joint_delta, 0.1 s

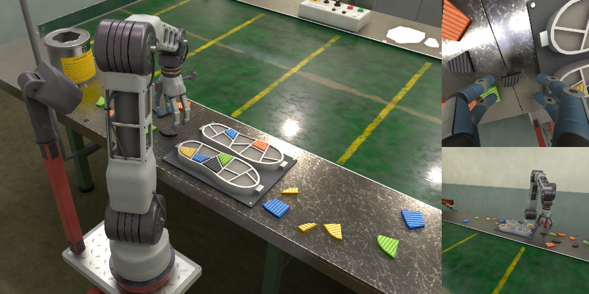R joints -29 5 114 2 64 134, 678 203 70, -7 0 -100, -27 -96 2, 69, tips 19 -42 147, 18 42 147, -18 42 147, -18 -42 147. Torso joints 204. Camera -170 -614 879, 63 46 -62, 60 -80 2

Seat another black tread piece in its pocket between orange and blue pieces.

R449558432497491577501t500500500i500500500m500500499r500499499
